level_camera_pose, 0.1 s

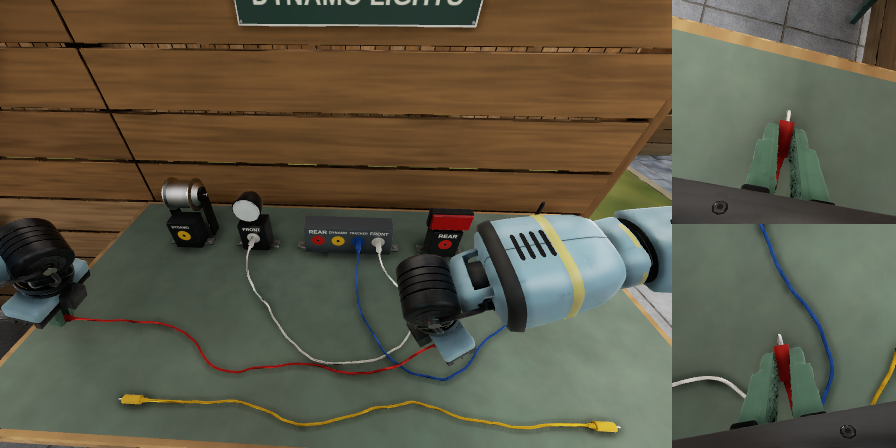R 195 487 248, 39 91 15, 34 1 -94, 12. L -524 485 295, -42 91 4, 6 -2 100, 11. Base. Camera 541, 0 65 76, 100 0 0
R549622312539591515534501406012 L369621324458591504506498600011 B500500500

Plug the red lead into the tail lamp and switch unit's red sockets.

R551619316537591520546500411000 L379619327460591511523499597000
